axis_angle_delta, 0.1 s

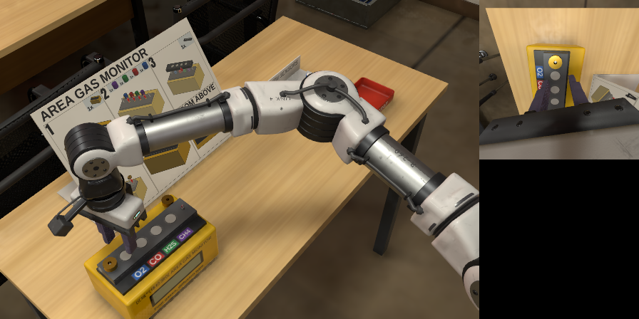R 792 241 162, 1 1 -100, 98 21 1, 36. Base. Camera 276 502 925, 45 -51 -73, -77 -63 -4

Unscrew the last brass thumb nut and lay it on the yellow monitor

position: -0.6 3.1 0.2; rotation: 0.02 0.02 -1.00 16.8
base: 0.0 0.0 0.0
